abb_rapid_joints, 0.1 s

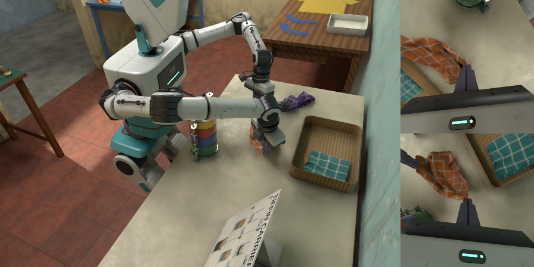R joints 115 21 -125 73 -45 64 -15, 558 -85 106, 1 30 -96, 77 -62 -19, 2. L joints 105 36 -102 100 105 -79 -63, 462 123 91, 0 -12 -99, -83 55 -7, 2. Torso joints 285. Base. Camera 661 -837 855, -33 67 -66, 92 39 -6
T_ROB_R: MoveAbsJ [114.8,20.9,-125.1,72.7,-45.0,63.8,-14.8], vmax, fine, tool0;
T_ROB_R: g_MoveTo 1.8;
T_ROB_L: MoveAbsJ [104.6,36.3,-102.2,99.8,104.6,-78.6,-62.6], vmax, fine, tool0;
T_ROB_L: g_MoveTo 2.2;
Set_torso [285.3];
Set_base [0.0,0.0,0.0];

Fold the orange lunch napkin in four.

T_ROB_R: MoveAbsJ [116.3,20.8,-125.0,71.4,-42.7,65.6,-7.5], vmax, fine, tool0;
T_ROB_R: g_MoveTo 0.4;
T_ROB_L: MoveAbsJ [105.3,36.7,-100.6,97.4,107.0,-80.3,-63.1], vmax, fine, tool0;
T_ROB_L: g_MoveTo 0.0;
